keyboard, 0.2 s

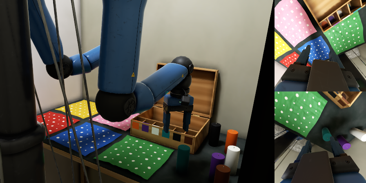R 156 351 780, 0 100 0, 97 0 23, 65. L -47 289 1061, 0 100 0, 27 1 -96, 65. Base. Camera 527, 1 27 96, 100 -4 0

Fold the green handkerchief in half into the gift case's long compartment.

R> a9 w8 q8 x4 L> a4 f11 s20 e8 x4
